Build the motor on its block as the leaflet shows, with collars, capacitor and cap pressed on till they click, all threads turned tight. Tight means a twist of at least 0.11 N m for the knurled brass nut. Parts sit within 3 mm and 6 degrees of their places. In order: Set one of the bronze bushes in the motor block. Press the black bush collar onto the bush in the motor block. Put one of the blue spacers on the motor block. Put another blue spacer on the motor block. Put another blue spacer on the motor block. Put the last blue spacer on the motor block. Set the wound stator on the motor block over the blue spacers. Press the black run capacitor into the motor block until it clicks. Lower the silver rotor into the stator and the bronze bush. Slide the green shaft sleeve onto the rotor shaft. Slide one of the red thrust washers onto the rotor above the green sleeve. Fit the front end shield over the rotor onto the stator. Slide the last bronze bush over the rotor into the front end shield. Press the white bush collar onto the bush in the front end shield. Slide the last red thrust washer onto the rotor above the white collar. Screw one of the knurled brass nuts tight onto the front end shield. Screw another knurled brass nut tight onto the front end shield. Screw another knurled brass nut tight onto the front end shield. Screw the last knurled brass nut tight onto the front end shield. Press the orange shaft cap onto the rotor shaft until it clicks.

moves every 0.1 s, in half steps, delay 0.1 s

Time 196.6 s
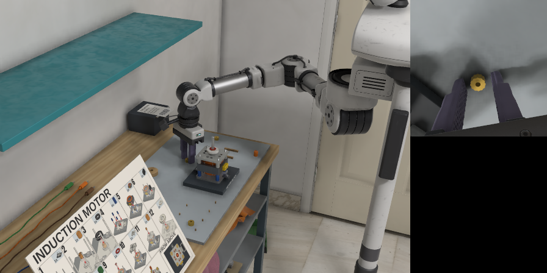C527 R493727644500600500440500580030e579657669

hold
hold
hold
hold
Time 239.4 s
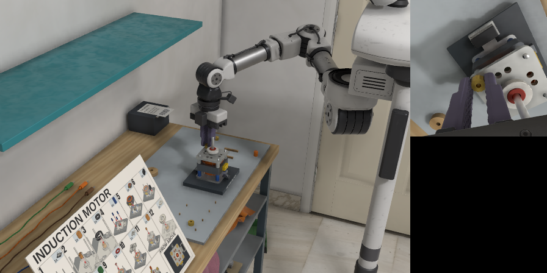C527 R508704626500600500572500430016e587629667

hold
R500500500500500500510
R500500500500500500505
hold
hold
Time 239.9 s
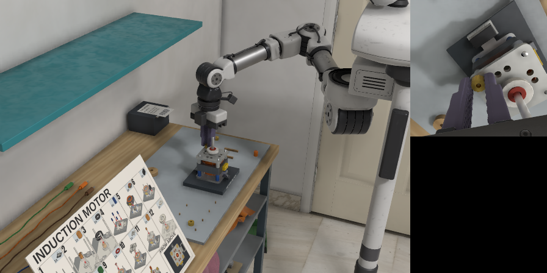C527 R508704626500600500571500429017e587629667

R500500500500494500500
R500500500500462500500
R500500500500426500500
R500500500502408500500e498518504
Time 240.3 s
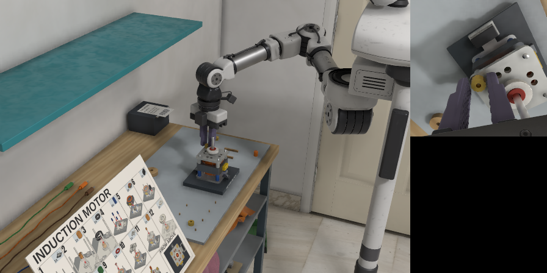C527 R508704626500600500583500444021e587632668

R500500500502406500500
R500500500500404500500e502514504
R498500500500410500488
R500500500500444500500
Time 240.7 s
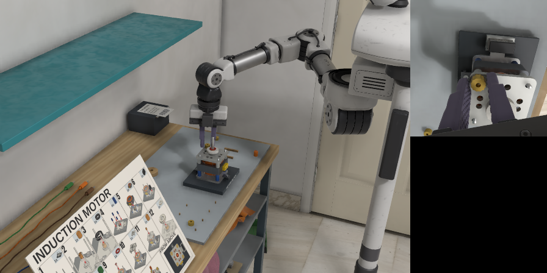C527 R508704626500600500600500510021e587635669

R500500500500480500500
hold
hold
hold
